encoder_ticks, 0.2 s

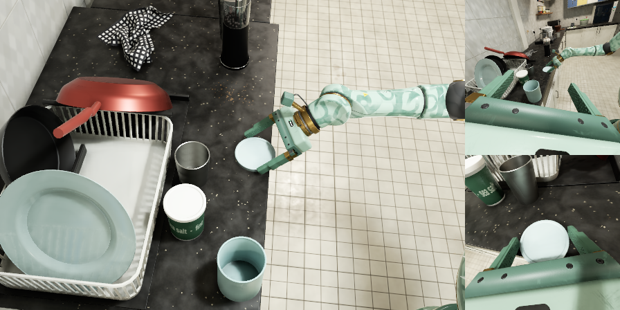R joints 10 40 -11 97 -140 44 -24, 548 -332 916, 78 29 -55, 35 -94 -1, 97. L joints 27 67 -22 128 132 -43 124, 408 153 1191, 32 -93 -19, -90 -23 -37, 110. Torso joints 395. Camera 561 341 1806, 4 -59 -81, -99 -10 3
2160,2504,1924,3150,453,2547,1776,97,2361,2811,1799,3507,3551,1561,3457,110,395

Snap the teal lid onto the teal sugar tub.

2164,2512,1929,3182,426,2578,1802,80,2360,2812,1800,3507,3552,1561,3456,110,395
